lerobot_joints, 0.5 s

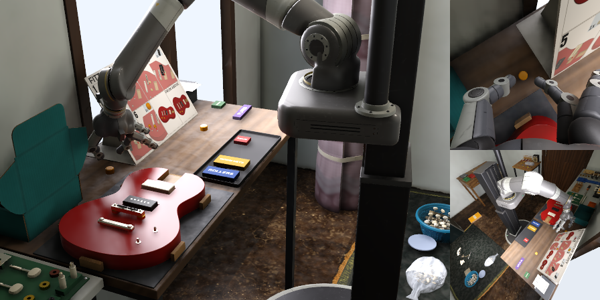R joints 25 63 49 103 102 -69 51, 677 20 78, 32 -33 -89, -71 -71 0, 37, tips 0 -31 176, 30 125 157, 0 30 178, -30 125 157. Torso joints 841. Base. Camera -62 1448 855, 24 -86 -45, -97 -25 -3
{"j1.pos": 25.1, "j2.pos": 63.3, "j3.pos": 48.5, "j4.pos": 102.8, "j5.pos": 101.7, "j6.pos": -68.7, "j7.pos": 51.3, "grip.pos": 25, "thumb_x.pos": 0.0, "thumb_y.pos": -31.3, "thumb_z.pos": 175.9, "index_x.pos": 30.3, "index_y.pos": 124.8, "index_z.pos": 156.9, "middle_x.pos": 0.0, "middle_y.pos": 29.5, "middle_z.pos": 177.9, "ring_x.pos": -30.3, "ring_y.pos": 124.6, "ring_z.pos": 156.8, "t1.pos": 841.3, "forward.pos": 0.0, "left.pos": 0.0, "turn_left.pos": 0.0}

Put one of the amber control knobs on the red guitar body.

{"j1.pos": 24.1, "j2.pos": 64.8, "j3.pos": 47.2, "j4.pos": 101.7, "j5.pos": 100.0, "j6.pos": -68.2, "j7.pos": 52.1, "grip.pos": 25, "thumb_x.pos": 0.0, "thumb_y.pos": -31.4, "thumb_z.pos": 176.3, "index_x.pos": 30.3, "index_y.pos": 124.2, "index_z.pos": 157.1, "middle_x.pos": 0.0, "middle_y.pos": 29.8, "middle_z.pos": 178.0, "ring_x.pos": -30.3, "ring_y.pos": 124.7, "ring_z.pos": 156.7, "t1.pos": 841.3, "forward.pos": 0.1, "left.pos": 0.0, "turn_left.pos": 0.0}
